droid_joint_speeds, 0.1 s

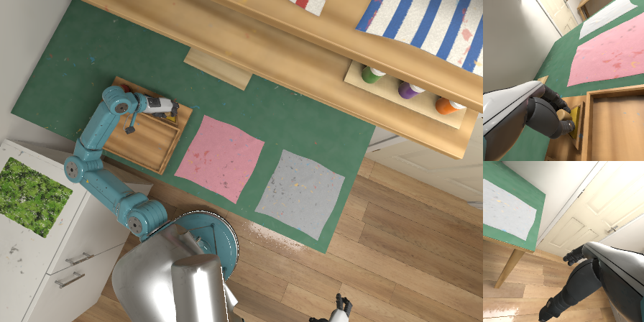R joints 69 72 -3 140 88 -112 53, 404 -323 996, 0 0 -100, 100 0 0, 96, tips 15 -11 124, 21 104 125, 4 104 125. L joints 141 119 -97 112 101 -84 -24, 361 526 899, 0 -3 -100, -94 34 -1, 13, tips 15 -32 124, 21 -60 125, 4 -61 125. Torso joints 143. Base. Camera 405 133 1932, 7 9 -99, 80 -60 0

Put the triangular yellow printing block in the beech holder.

[0.60, -0.13, -0.80, 0.02, -0.15, 0.06, 0.26, 0.19, 0.001, 0.036, -0.001, -0.001, -0.039, 0.000, 0.000, -0.038, 0.000, 0.00, 0.01, 0.00, 0.00, 0.00, 0.00, -0.01, 0.84, 0.000, 0.017, 0.001, 0.002, -0.021, 0.000, 0.000, -0.015, 0.000, 0.004, 0.000, 0.000, 0.00]
